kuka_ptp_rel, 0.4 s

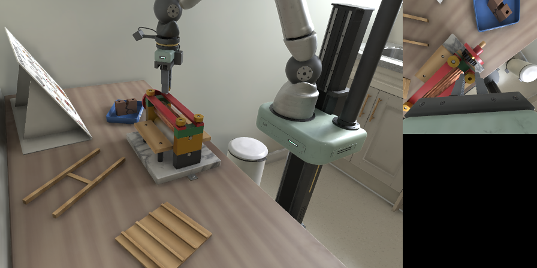R joints 43 21 34 108 -14 55 -146, 488 -128 173, 0 0 -100, -62 -79 0, 23. Torso joints 498. Base. Camera 851 637 506, -48 -72 -50, -86 51 8

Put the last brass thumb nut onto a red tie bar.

PTP_REL {A1 -5.82, A2 -0.79, A3 -7.31, A4 0.15, A5 3.26, A6 -0.89, A7 31.25}
GRIP(0.0)
